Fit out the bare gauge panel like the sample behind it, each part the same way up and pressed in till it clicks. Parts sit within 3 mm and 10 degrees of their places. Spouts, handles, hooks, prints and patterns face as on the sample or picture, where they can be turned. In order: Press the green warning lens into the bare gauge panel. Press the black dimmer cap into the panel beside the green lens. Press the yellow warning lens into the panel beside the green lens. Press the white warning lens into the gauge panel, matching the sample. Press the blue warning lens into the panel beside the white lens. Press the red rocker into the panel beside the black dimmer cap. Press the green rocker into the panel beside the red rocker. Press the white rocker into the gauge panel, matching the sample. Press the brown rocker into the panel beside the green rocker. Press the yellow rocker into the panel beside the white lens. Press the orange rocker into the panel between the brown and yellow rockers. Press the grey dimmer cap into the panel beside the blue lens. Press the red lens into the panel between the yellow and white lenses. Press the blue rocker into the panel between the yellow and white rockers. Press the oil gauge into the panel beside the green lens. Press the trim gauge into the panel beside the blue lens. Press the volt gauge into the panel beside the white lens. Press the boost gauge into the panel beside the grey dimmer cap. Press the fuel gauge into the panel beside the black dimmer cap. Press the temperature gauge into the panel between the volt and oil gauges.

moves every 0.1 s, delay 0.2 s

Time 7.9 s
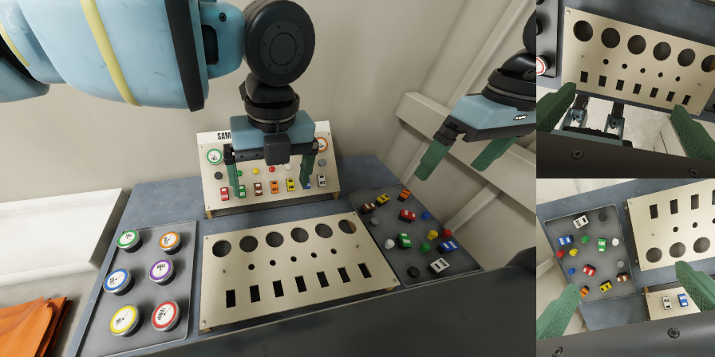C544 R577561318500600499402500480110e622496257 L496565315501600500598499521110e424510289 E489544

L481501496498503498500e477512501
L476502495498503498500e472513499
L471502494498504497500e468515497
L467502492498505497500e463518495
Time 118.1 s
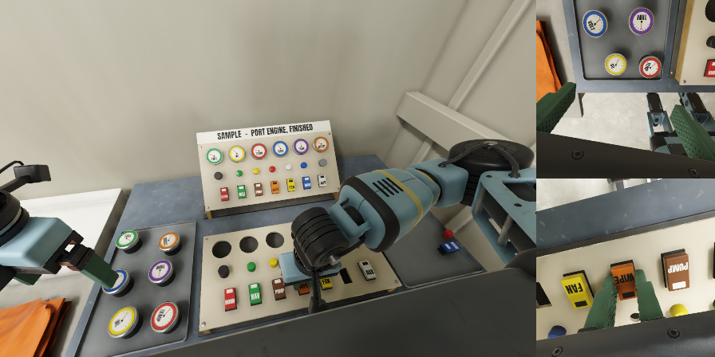C544 R516627294500600500402500481022e588559317 L421580281500600500600500498110e357547244 E489544

R500500500
hold
hold
hold
R500500500500500500511
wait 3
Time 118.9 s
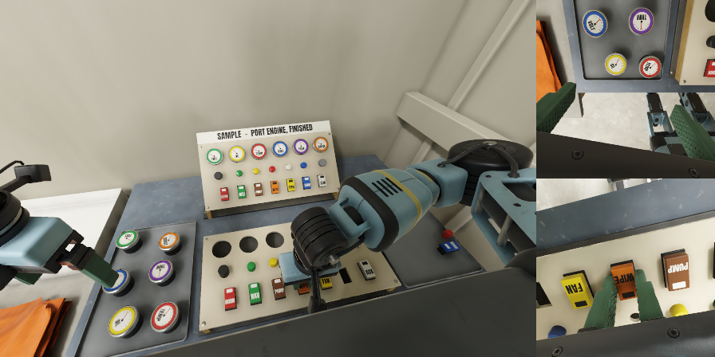C544 R516628294500600500402500481024e588559317 L421580281500600500600500498110e357547244 E489544

R500500500
R501492502500504500500
R504483506500510500505
R512484518500516500500
R523490530500520499500
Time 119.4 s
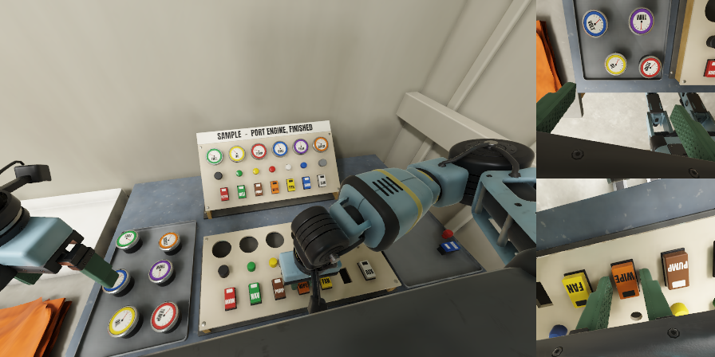C544 R516626294500600500401500484033e589558317 L421580281500600500600500498110e357547244 E489544

R531495537500522500500
R537498537500523500500
R543500530500523500500
R547500521500523500500
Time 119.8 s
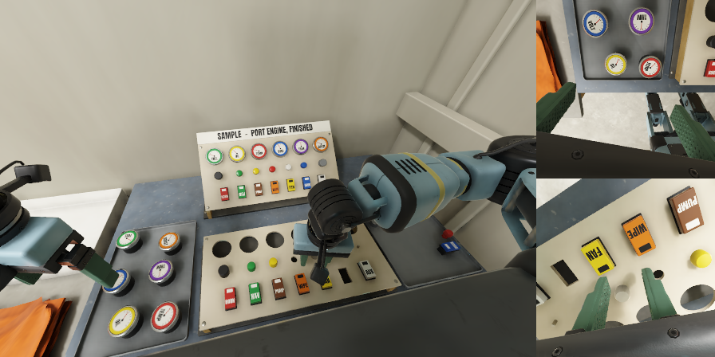C544 R525621306500600500401500512038e601554311 L421580281500600500600500498110e357547244 E489544

R548500521500522500500
R547500526500522500500e529493471
R544500529500522499500
R543500531500522499500
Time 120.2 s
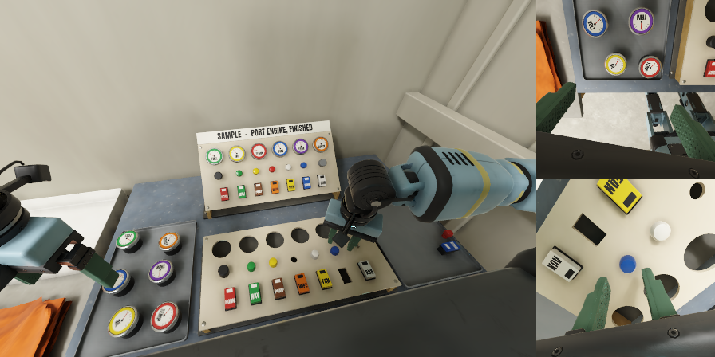C544 R545621317500600500411500545038e618553298 L421580281500600500600500498110e357547244 E489544

R542500533500523500500
R542501532500523500500
R541504531501522499500
R539508530501522499500
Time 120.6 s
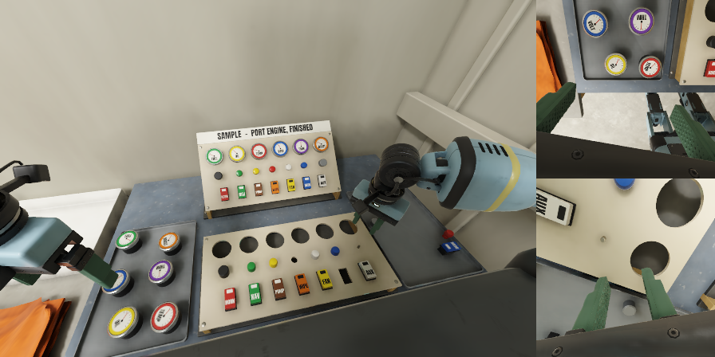C544 R564621331500600499432500573038e626551288 L421580281500600500600500498110e357547244 E489544

R531515523500520500500
R520521514500518500500
R509519507501513499500
R502513502501508499500
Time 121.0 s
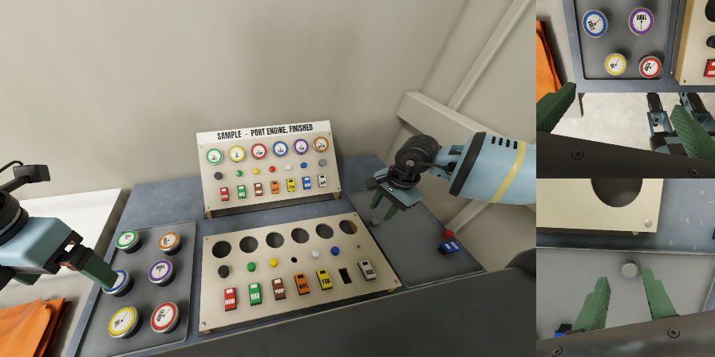C544 R580624343500600499459501591038e628552285 L421580281500600500600500498110e357547244 E489544

R500506500500504500500
R499502500
Re500497500
hold
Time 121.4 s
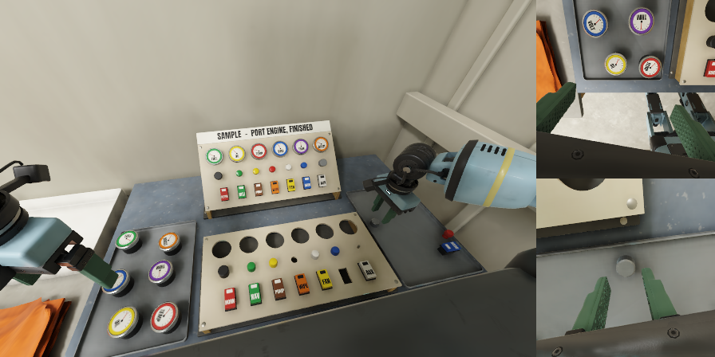C544 R583630345501600500473501596038e627554286 L421580281500600500600500498110e357547244 E489544

R500500500
hold
hold
R500506500
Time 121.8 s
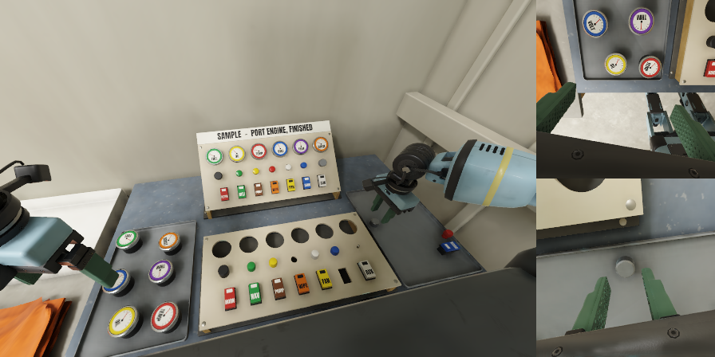C544 R582631345500600500473501596038e627553287 L421580281500600500600500498110e357547244 E489544

R500513499
R500518499
R500519500
R501516500
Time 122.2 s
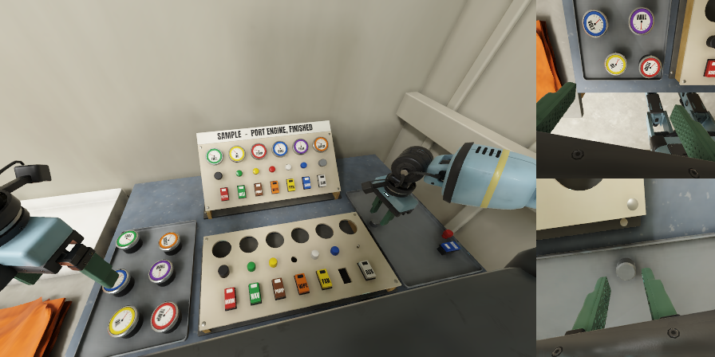C544 R582634345501600499473501596038e626554287 L421580281500600500600500498110e357547244 E489544

R501511500
R500506500
hold
hold
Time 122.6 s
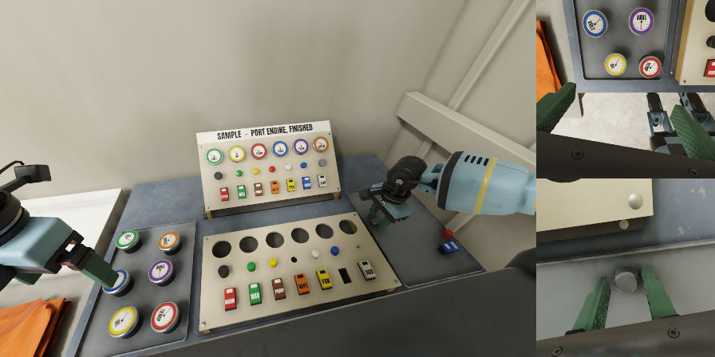C544 R583640345501600499473501596038e625556288 L421580281500600500600500498110e357547244 E489544

R500500500500500500472
hold
hold
hold
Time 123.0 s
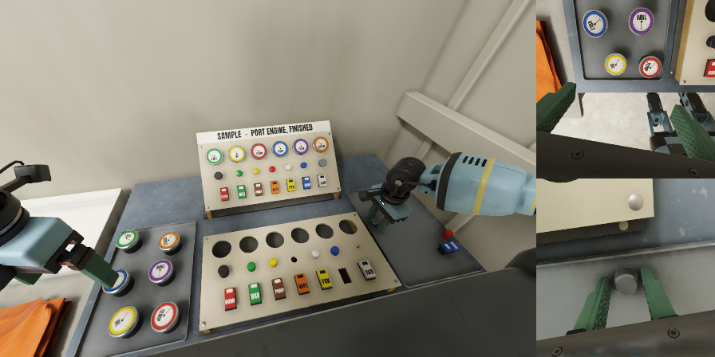C544 R583641345500600500473501596029e625556288 L421580281500600500600500498110e357547244 E489544

R500498500
R500490500
R499479499
R497467498500503500500
